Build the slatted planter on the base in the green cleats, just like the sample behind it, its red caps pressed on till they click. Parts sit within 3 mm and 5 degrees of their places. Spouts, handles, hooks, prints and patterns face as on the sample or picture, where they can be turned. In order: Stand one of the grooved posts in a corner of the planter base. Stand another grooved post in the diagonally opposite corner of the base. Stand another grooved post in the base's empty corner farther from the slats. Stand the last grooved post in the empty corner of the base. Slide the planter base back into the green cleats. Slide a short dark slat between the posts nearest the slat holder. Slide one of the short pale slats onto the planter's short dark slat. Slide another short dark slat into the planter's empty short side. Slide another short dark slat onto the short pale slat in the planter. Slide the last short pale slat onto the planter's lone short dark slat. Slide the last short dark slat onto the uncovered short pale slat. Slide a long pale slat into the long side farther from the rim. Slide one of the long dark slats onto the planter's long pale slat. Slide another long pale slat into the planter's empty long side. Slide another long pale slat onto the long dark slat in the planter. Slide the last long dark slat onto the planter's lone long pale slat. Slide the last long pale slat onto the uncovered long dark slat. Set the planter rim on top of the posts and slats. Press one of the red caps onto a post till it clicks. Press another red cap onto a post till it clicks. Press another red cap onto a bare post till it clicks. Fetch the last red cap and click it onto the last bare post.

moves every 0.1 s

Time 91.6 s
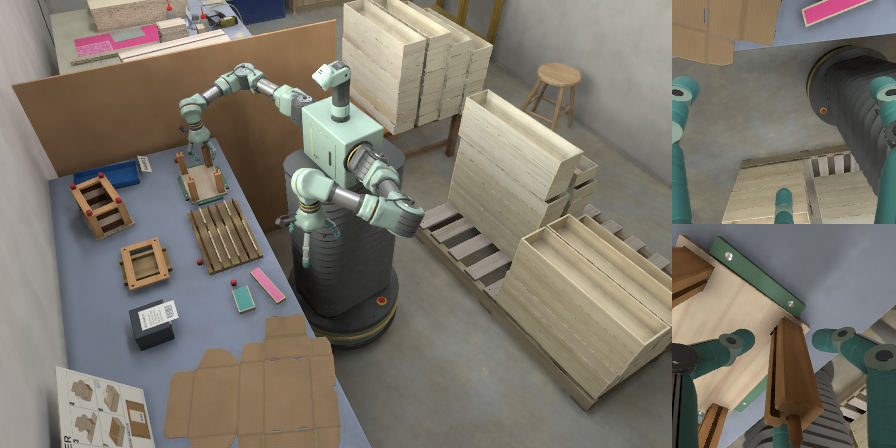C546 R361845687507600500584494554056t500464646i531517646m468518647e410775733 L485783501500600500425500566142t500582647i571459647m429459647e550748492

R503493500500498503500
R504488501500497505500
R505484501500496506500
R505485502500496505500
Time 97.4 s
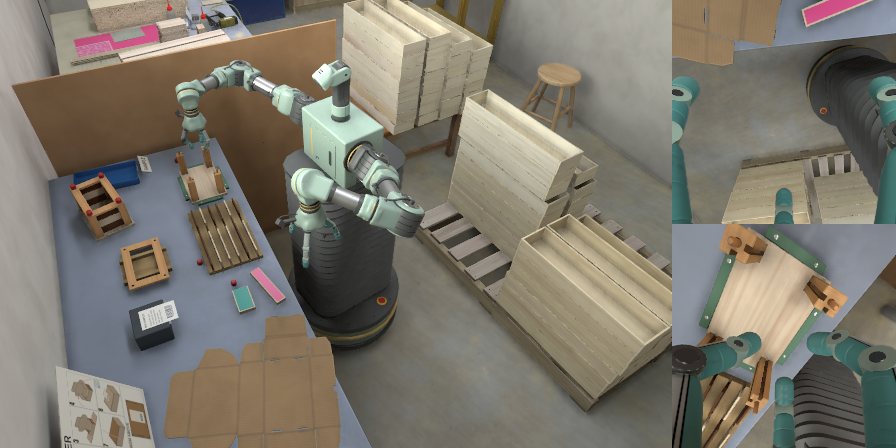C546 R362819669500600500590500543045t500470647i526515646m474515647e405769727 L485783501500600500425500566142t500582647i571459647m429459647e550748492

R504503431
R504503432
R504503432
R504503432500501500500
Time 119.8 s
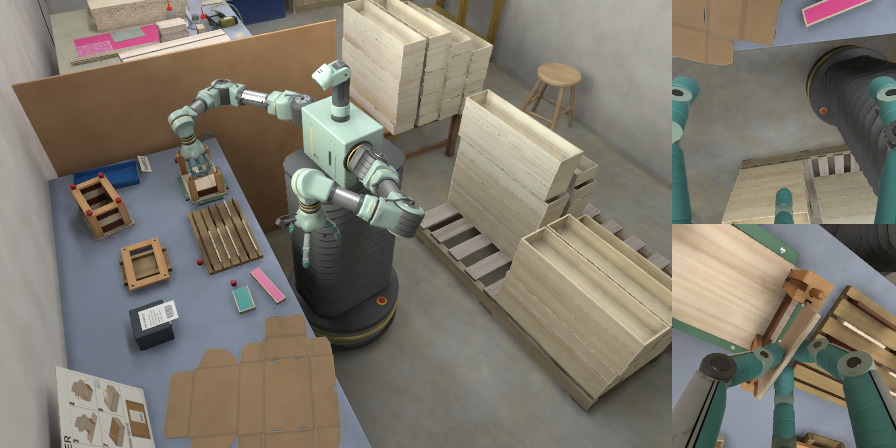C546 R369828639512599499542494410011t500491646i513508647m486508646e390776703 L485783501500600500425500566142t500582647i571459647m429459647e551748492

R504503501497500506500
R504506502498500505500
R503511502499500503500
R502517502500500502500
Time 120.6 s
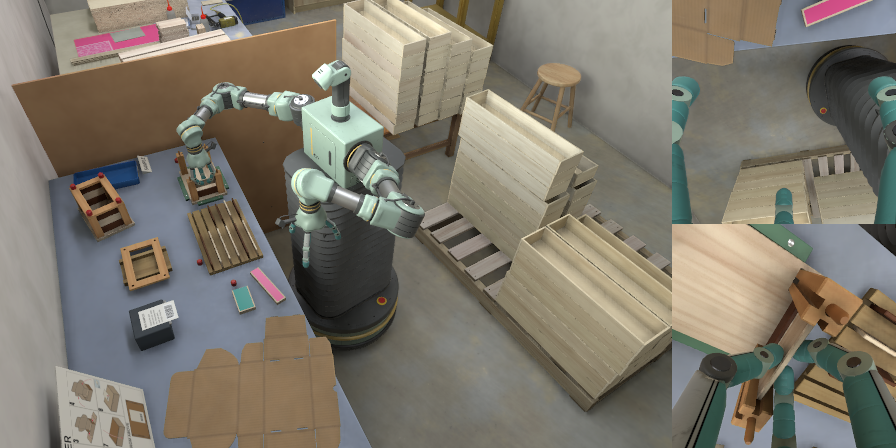C546 R369839639505600500543498410011t500491646i513508647m486508646e391782705 L485783501500600500425500566142t500582647i571459647m429459647e551748492

R501516501
R501510501
R501505501
hold
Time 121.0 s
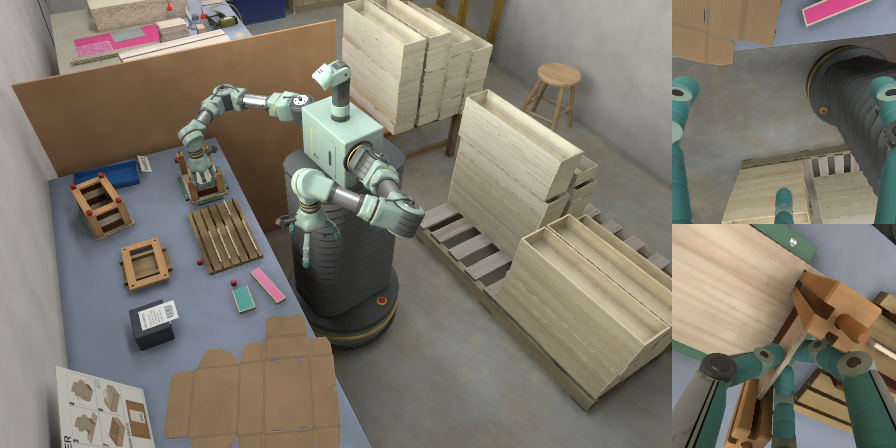C546 R369844639504600501543499410011t500491646i513508647m486508646e391784705 L485783501500600500425500566142t500582647i571459647m429459647e551748492

hold
hold
Rt500493500i510506500m490506500
Rt500490499i508505498m492505498
Rt500488499i509505498m492505498
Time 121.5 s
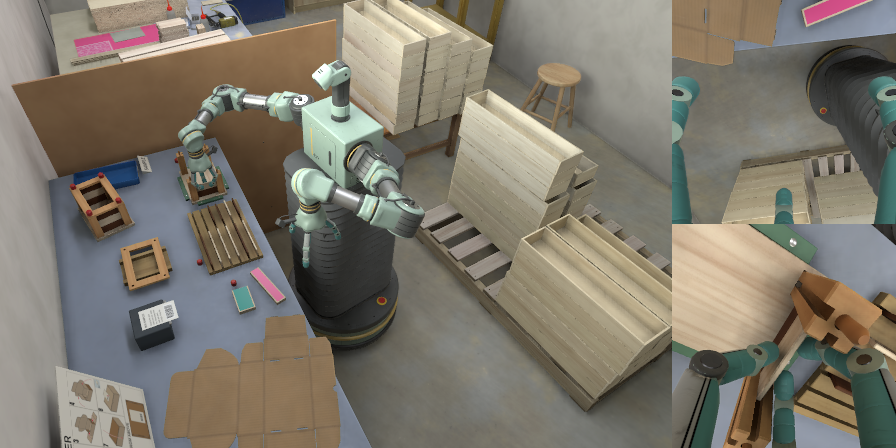C546 R369844639504600501543499410022t500486646i518511646m481511645e391784705 L485783501500600500425500566142t500582647i571459647m429459647e551748492

Rt500496500i507504500m493504500
Rt500503501i503502501m497502502
Rt500506501i501500501m499500502
hold
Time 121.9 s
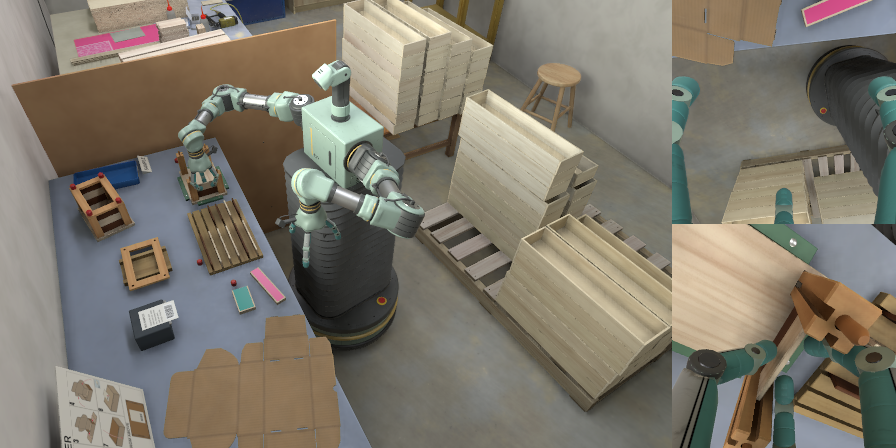C546 R369844639504600501543499410030t500485646i523514646m476514646e391784705 L485783501500600500425500566142t500582647i571459647m429459647e551748492

hold
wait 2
R501489500
R501479500
R501466500
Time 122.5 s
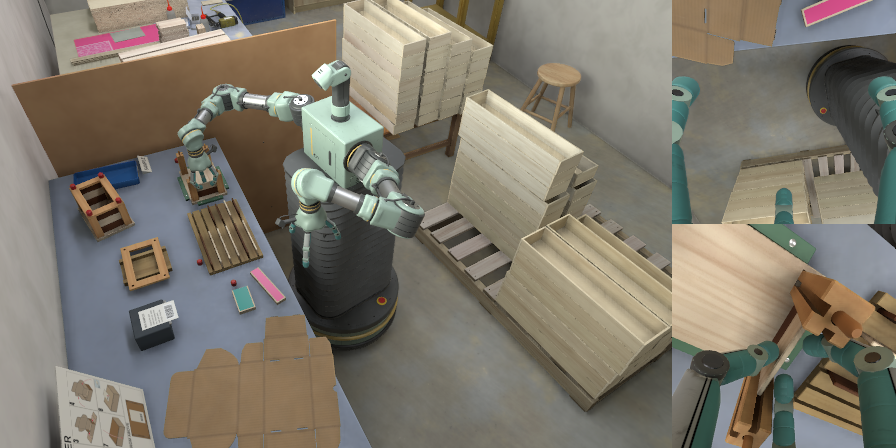C546 R369841639504600501543499410029t500486646i523513646m477513646e391783705 L485783501500600500425500566142t500582647i571459647m429459647e551748492

R501460500500498500500
R501463499500492500500
R502471498500485500500
R503482495499480500500
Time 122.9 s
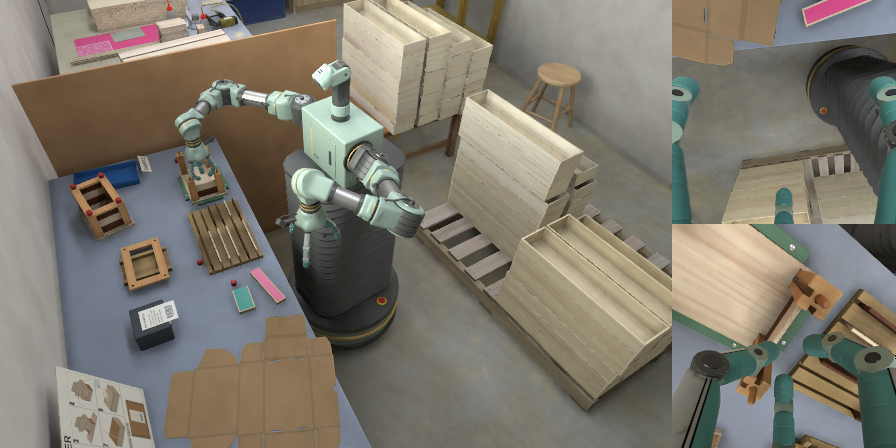C546 R370829639504600501549499413029t500486646i523513646m477513646e390777704 L485783501500600500425500566142t500582647i571459647m429459647e551748492

R503489492499478500500
R504497488499477500500
R505502485500477500500
R507507483499477500500
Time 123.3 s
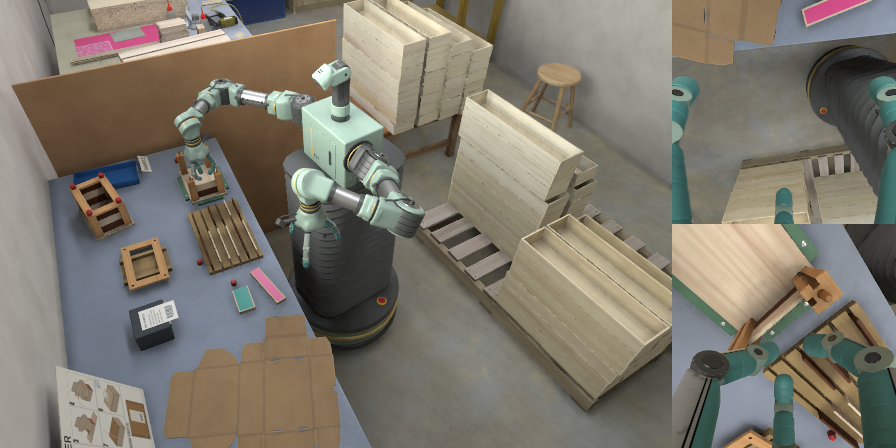C546 R370827636504600501568498427029t500486646i523513646m477513646e389775701 L485783501500600500425500566142t500582647i571459647m429459647e551748492

R507509481499477501500
R508512481499477501500
R508512481499477501500e494501482
R508512480499477500500
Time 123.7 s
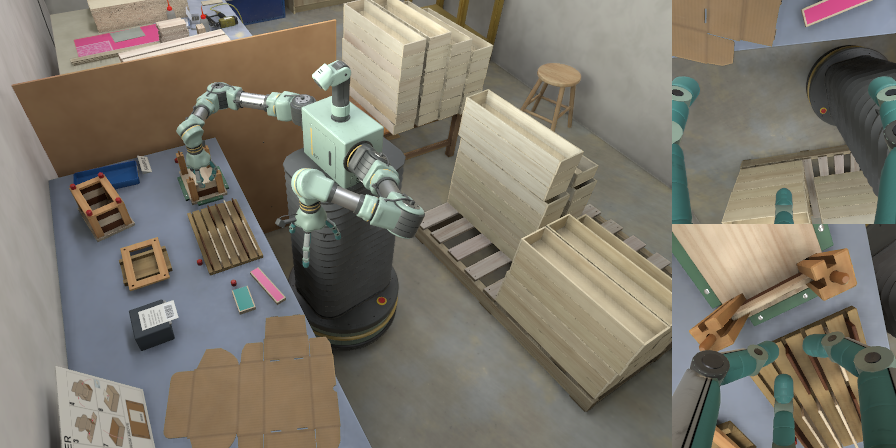C546 R373832628503600502587498451029t500486646i523513646m477513646e387776696 L485783501500600500425500566142t500582647i571459647m429459647e551748492

R507511480499478500500
R507511480499478500500
R507512481499478500500
R507512481499477501500
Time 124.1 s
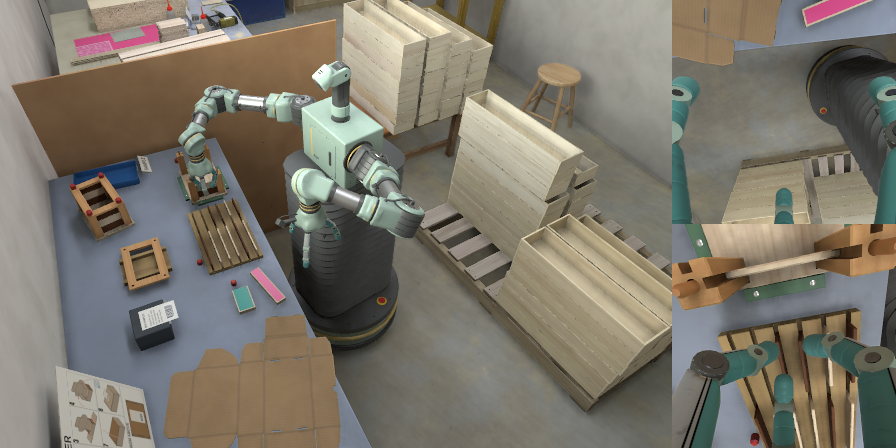C546 R375836621502600501597498476029t500486646i523513646m477513646e385777690 L485783501500600500425500566142t500582647i571459647m429459647e551748492

R507512481499477501500
R507511480499477501500
R507511480499477500500
R507511480499477501500
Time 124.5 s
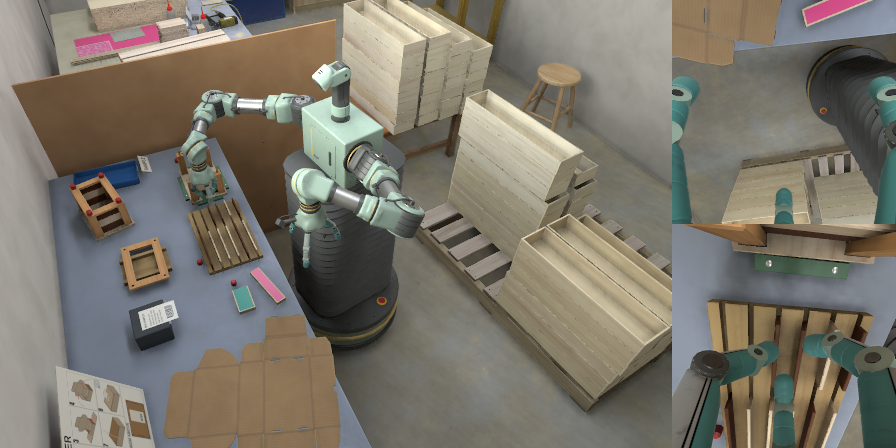C546 R376840614501600501600499504029t500486646i523513646m477513646e384778684 L485783501500600500425500566142t500582647i571459647m429459647e551748492

R507512481499477501500
R507513483499478501500
R506513485499479500500
R505512490499482500500
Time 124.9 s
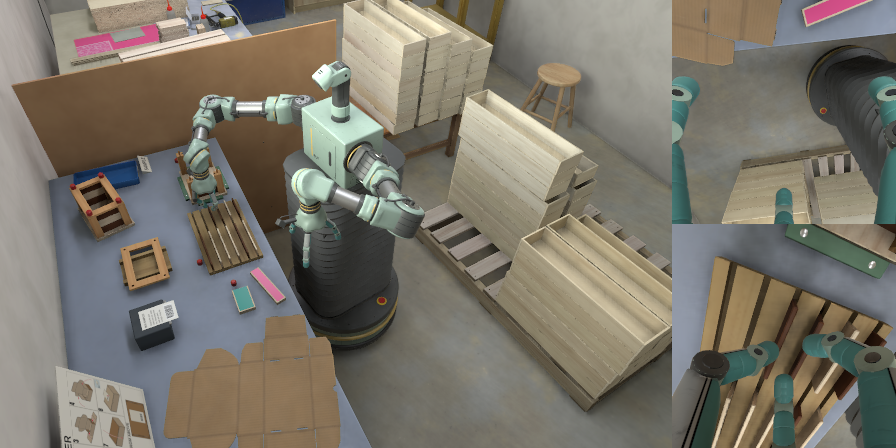C546 R378844608500600500596499527029t500486646i523513646m477513646e383780678 L485783501500600500425500566142t500582647i571459647m429459647e551748492

R503510495499486500500
R501506499
R500502501500497501500
hold
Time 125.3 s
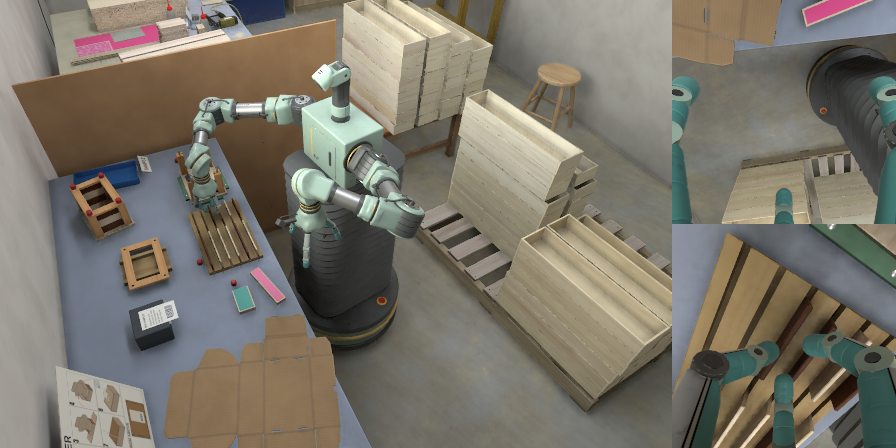C546 R379848606501600500591500542029t500486646i523513646m477513646e383781676 L485783501500600500425500566142t500582647i571459647m429459647e551748492

R501499501
hold
R501500500
R501504501
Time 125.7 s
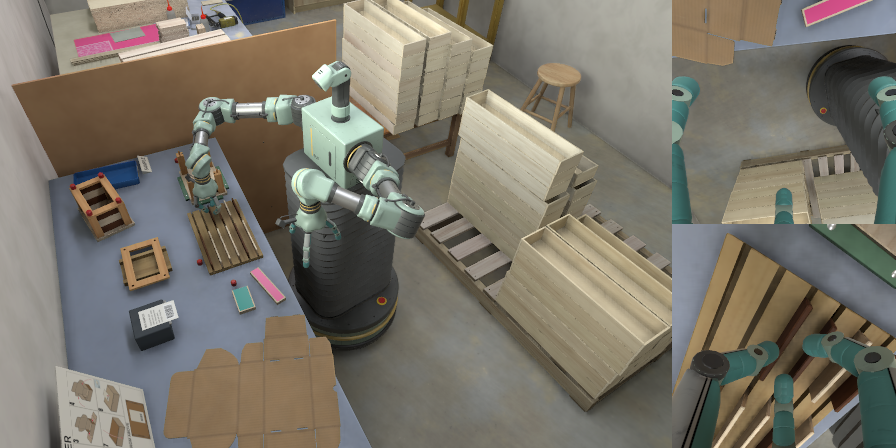C546 R379848606500600500591500542029t500486646i523513646m477513646e383781676 L485783501500600500425500566142t500582647i571459647m429459647e551748492

R500510501
R500514501
R500514501
R501509501
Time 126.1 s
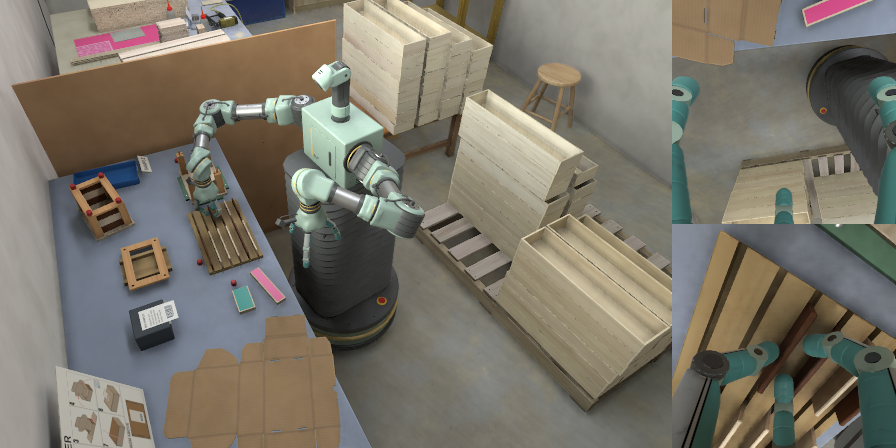C546 R379852606500600500591500542029t500486646i523513646m477513646e383784676 L485783501500600500425500566142t500582647i571459647m429459647e551748492

hold
hold
hold
Rt500506500i491495500m509495500
Rm510495500
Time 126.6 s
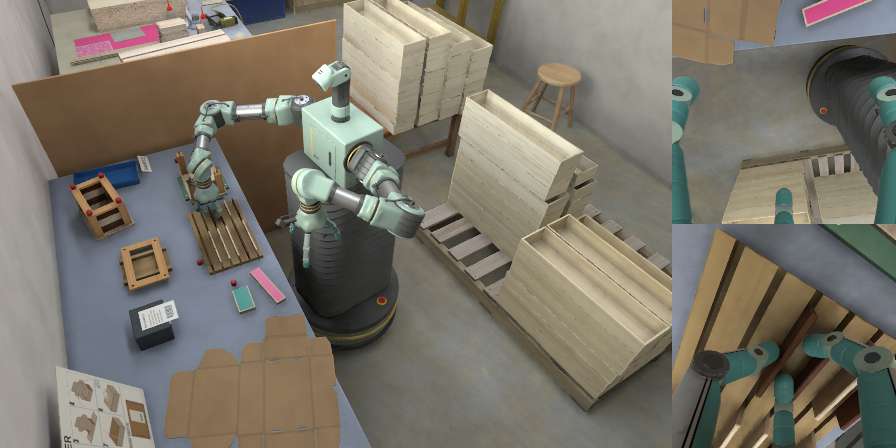C546 R379854606500600500591500542026t500487646i522513646m478512646e383784676 L485783501500600500425500566142t500582647i571459647m429459647e551748492

Ri492495500
Ri495497500m505497500
Rt500503499i493496499m506495499
Rt500505499i492494499m508494498
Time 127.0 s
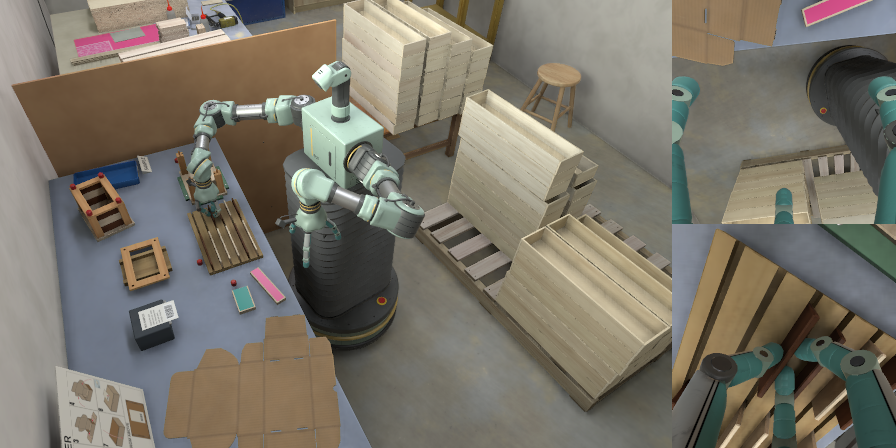C546 R379854606500600500591500542014t500490647i515509647m485509647e383784676 L485783501500600500425500566142t500582647i571459647m429459647e551748492

Rt500507498i491493498m508493497
Rt500508497i492493497m508493496
Rt500510496i493493496
Rt500511494i495494494m506494494
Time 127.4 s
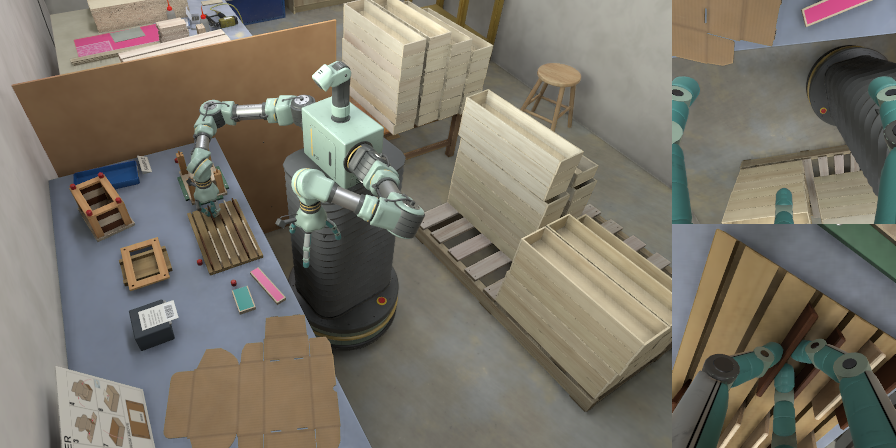C546 R379853606500600500591500542010t500491648i512508648m487508648e383784676 L485783501500600500425500566142t500582647i571459647m429459647e551748492

hold
hold
hold
R501488501
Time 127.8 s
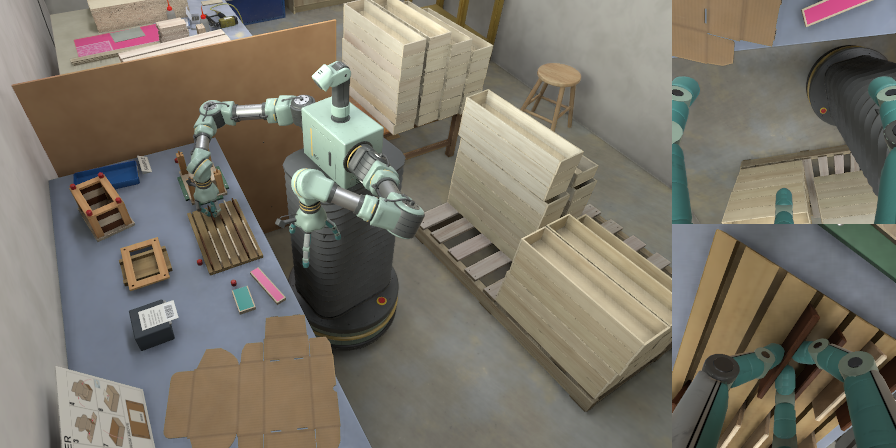C546 R379854606500600500591500542010t500492647i512508646m487508646e383784676 L485783501500600500425500566142t500582647i571459647m429459647e551748492

R501476501500501500500
R501459501500508500500t500501499i502499501m499499501
R501450502500515500500i503498502m498498502
R499446505500521500500i503497502m497497503
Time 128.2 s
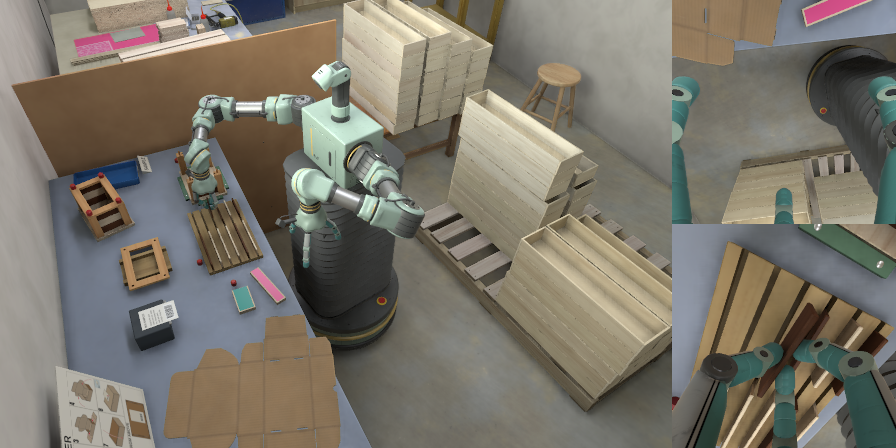C546 R379843606500600500594500535012t500490647i514509647m486509647e383779676 L485783501500600500425500566142t500582647i571459647m429459647e551748492

R497448509500523499500t500504498i502496501m498495502
R494454516500523499500t500506497i501495500m499495500
R491461523500523500500t500508496i501495498m500495498
R488469532500524500500
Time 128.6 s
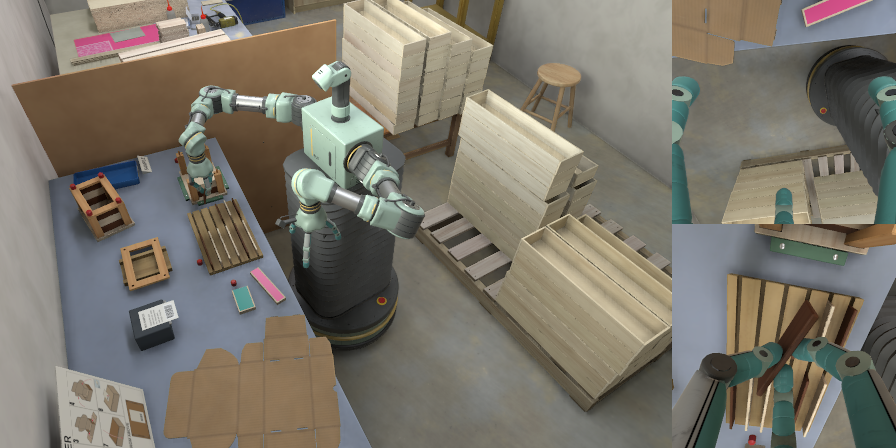C546 R377827610500600500600500508012t500490647i514507648m486507648e383771681 L485783501500600500425500566142t500582647i571459647m429459647e551748492

R485476539500524500500
R481483547500524500500t500503499i499500499m501500498
R479488552500524500500t500505499i498500499m502501497
R478491555500524500500t500506498i497500499m502500496
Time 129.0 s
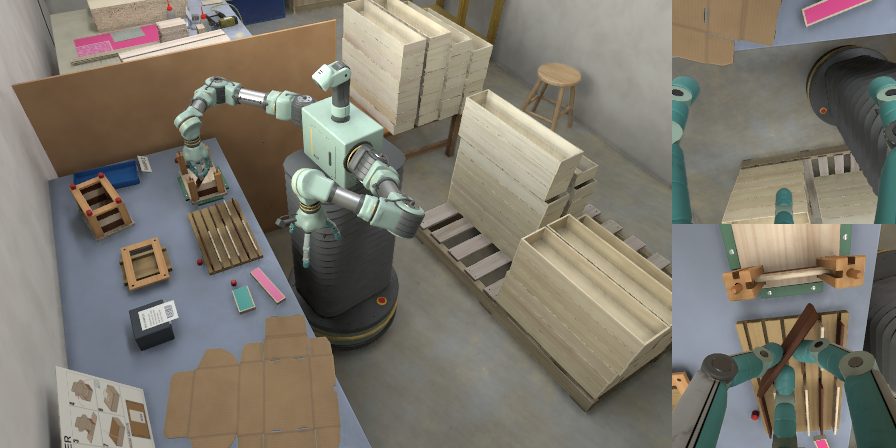C546 R371820627500600500597500476012t500491647i513509647m487510646e386768694 L485783501500600500425500566142t500582647i571459647m429459647e551748492

R478492555500524500500t500508497m502498497
R478492555500523500500i498496499m502496498
R478492555501524500500t500507497i498494499m502493500
R478492556501524500500
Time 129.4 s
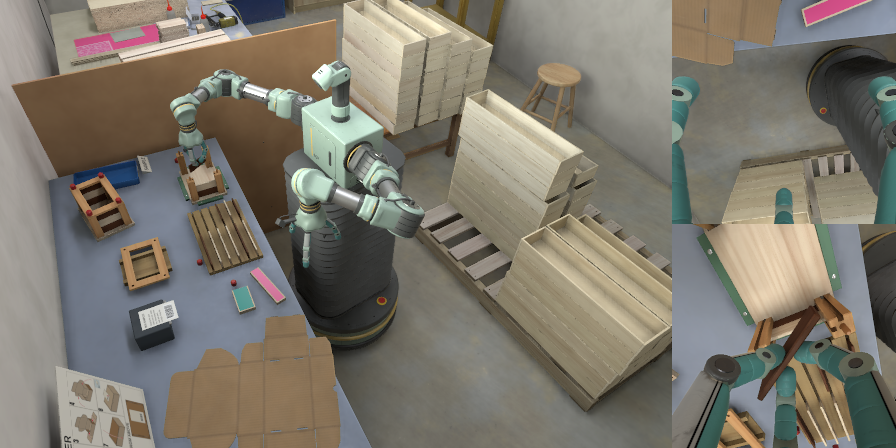C546 R363817646500600500586500450011t500492647i513510647m486510646e392768708 L485783501500600500425500566142t500582647i571459647m429459647e551748492

R478492556501524500500
R478492555500524500500
R478492555500523500500t500500499i501497499m500498500
R479492554500523500500t500500498i501496499m500497500
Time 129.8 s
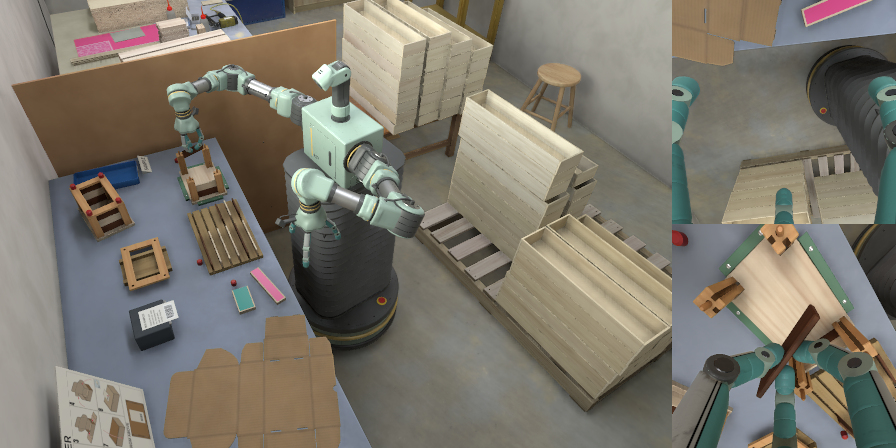C546 R357815663501600499571499430011t500491648i513509647m486509647e398769719 L485783501500600500425500566142t500582647i571459647m429459647e551748492

R480494552501523500500t500501497i501494498m501496500
R483503544501523500500t500503496i501494498m501495499
R487514533501522500500t500506496
R493522519500516500500t500510497
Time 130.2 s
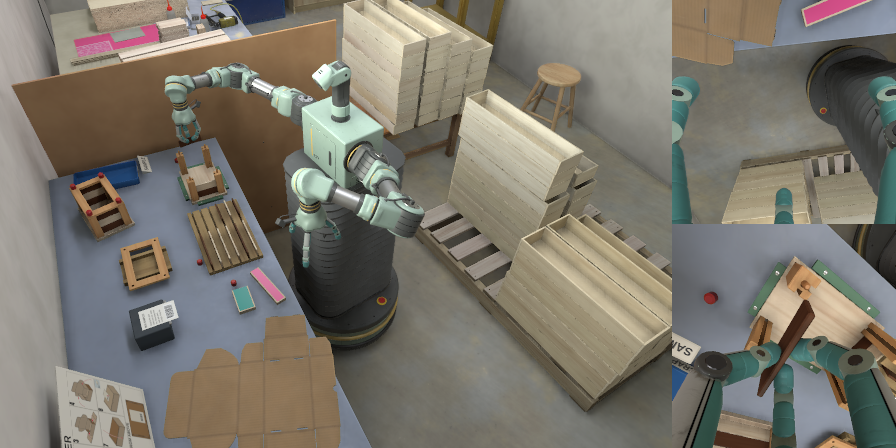C546 R350817680501600500547499412012t500489646i514506646m487507647e403770725 L485783501500600500425500566142t500582647i571459647m429459647e550748492

R498523509500509501500
R501519502500503501500
R501513500t500503500i499502501m499500500
Rt500504499i498502502
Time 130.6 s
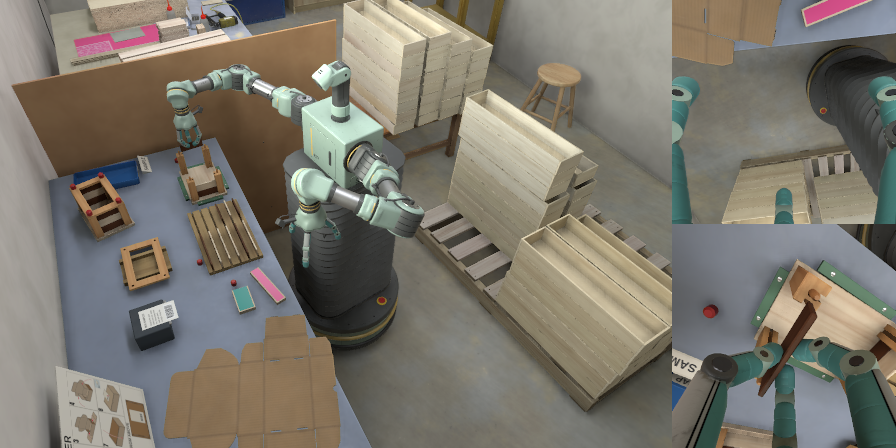C546 R350824681500600500542500409012t500490648i514509647m487509647e404773726 L485783501500600500425500566142t500582647i571459647m429459647e550748492

R501502500t500505498i497502502m499498499
Rt500506497i497499501m500496498
Rt500507496i498495499m500495498
Ri499492497m501494498
